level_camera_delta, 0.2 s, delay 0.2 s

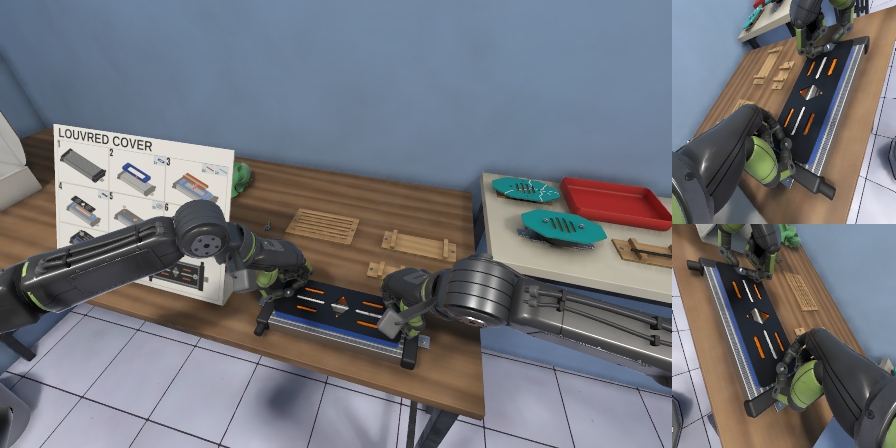R 107 482 313, 1 100 1, -40 0 92, 7, tips 17 31 107, 18 61 109, 6 44 64, -10 41 58, -22 41 52. L -90 484 373, 1 100 -2, -83 -1 -56, 7, tips 17 -31 107, 18 -61 108, 6 -44 65, -10 -43 57, -22 -41 52. Base. Camera 526, 0 64 77, 100 0 0

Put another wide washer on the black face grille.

R500500499500500500504t500497500i500503500m500500500r500500500l500500500 L500500500500500500504t500504501i500497500m500500500r500500500l500500500 B500500500
